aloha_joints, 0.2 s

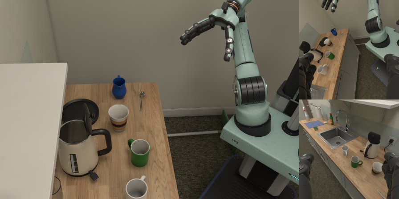R joints -35 -61 -1 123 -65 81 86, 277 -392 456, 89 4 -46, 2 -100 -4, 152, tips 0 -92 177, 15 90 178, -15 90 178. L joints -19 2 -4 86 -7 119 -63, 394 71 481, -21 -76 -61, -79 50 -35, 152, tips 0 92 177, 15 -91 178, -15 -91 178. Torso joints 494. Camera 1157 -2 1099, -58 -41 -71, -62 78 6
[-0.324, 0.040, -0.072, 1.494, -0.116, 2.069, -1.091, 1.00, 0.000, 0.092, 0.177, 0.015, -0.091, 0.178, -0.015, -0.091, 0.178, -0.618, -1.069, -0.024, 2.140, -1.126, 1.409, 1.499, 1.00, 0.000, -0.092, 0.177, 0.015, 0.090, 0.178, -0.015, 0.090, 0.178, 0.494]

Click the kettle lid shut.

[-0.324, 0.039, -0.073, 1.498, -0.115, 2.067, -1.093, 1.00, 0.000, 0.092, 0.177, 0.015, -0.091, 0.178, -0.015, -0.091, 0.178, -0.713, -1.068, -0.181, 2.183, -1.165, 1.291, 1.491, 1.00, 0.000, -0.092, 0.177, 0.015, 0.090, 0.178, -0.015, 0.090, 0.178, 0.495]
